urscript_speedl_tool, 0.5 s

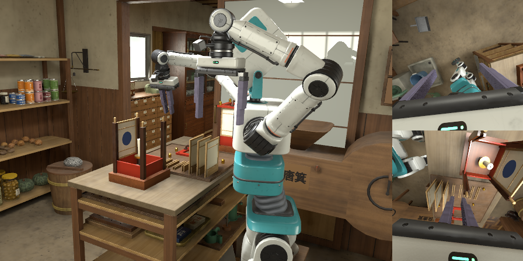R -120 267 1592, 14 95 27, -88 -1 48, 21. L 68 173 950, 0 100 0, -78 0 62, 128. Base. Camera 604, 1 22 98, 100 -3 0

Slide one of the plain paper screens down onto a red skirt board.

speedl(in_tool([-0.180, -0.094, 0.137, -0.01, -0.28, -0.01]), a=5) # right
rq_move(214) # right
speedl(in_tool([0.000, 0.000, 0.000, 0.00, 0.00, 0.00]), a=5) # left
rq_move(0) # left
set_base([0.000, 0.000, 0.000])
